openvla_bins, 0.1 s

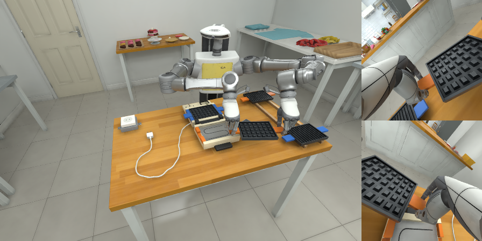R 246 45 850, 6 79 61, -8 61 -79, 15, tips 15 30 133, 16 75 135, 7 48 68, -11 46 60. L 474 41 834, 5 79 61, 1 -61 79, 16, tips 15 -30 133, 16 -75 135, 7 -49 68, -11 -47 60. Base. Camera 1475, -6 -79 -61

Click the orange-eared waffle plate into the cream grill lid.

125 128 129 128 127 127 0 128 128 128 128 128 128 128 128 128 128 128 128 126 127 130 128 127 127 2 128 128 128 128 128 128 128 128 128 128 128 128 128 128 128
